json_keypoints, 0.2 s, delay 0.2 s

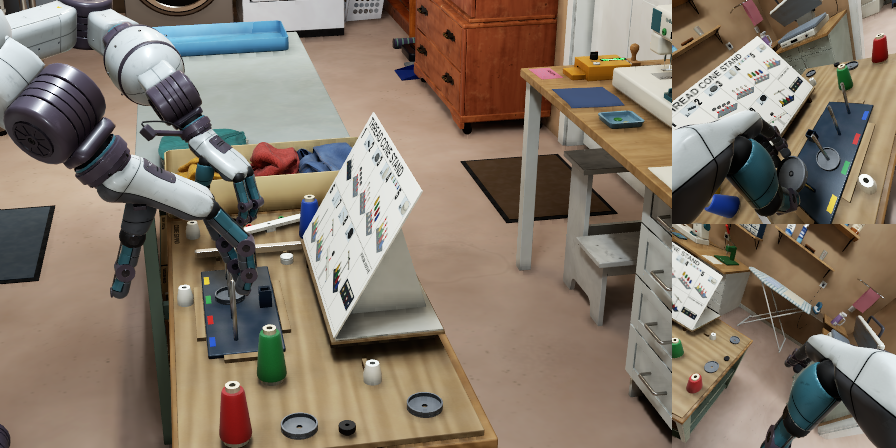R 538 -624 404, 0 0 -100, 100 0 0, 119, tips 21 -14 152, 30 130 154, 6 130 155. L 622 121 153, 0 0 -100, -84 54 0, 48, tips 21 -17 153, 34 -88 154, 9 -83 155. Base. Camera 563 -1747 971, 13 90 -41, 99 -15 -2
{"right": {"points": [538.0, -624.5, 523.7, 468.6, -624.4, 403.6, 607.6, -624.4, 403.8], "thumb": [21.3, -13.6, 151.9], "index": [29.9, 129.6, 153.6], "middle": [5.8, 130.3, 154.5]}, "left": {"points": [622.6, 121.3, 273.4, 593.8, 139.8, 153.5, 651.1, 103.0, 153.4], "thumb": [21.1, -17.4, 153.4], "index": [34.0, -88.5, 154.2], "middle": [8.8, -83.4, 154.9]}, "base": [0.0, 0.0, 0.000]}

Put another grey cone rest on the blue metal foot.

{"right": {"points": [538.1, -624.3, 523.8, 468.7, -624.2, 403.8, 607.7, -624.2, 403.9], "thumb": [21.2, -13.5, 151.9], "index": [30.0, 129.5, 153.6]}, "left": {"points": [621.8, 120.8, 236.6, 599.9, 135.7, 116.5, 644.9, 107.4, 116.6], "thumb": [21.6, -32.5, 152.0], "index": [33.3, -82.7, 153.1], "middle": [8.7, -77.1, 153.0]}, "base": [0.0, -0.1, 0.000]}
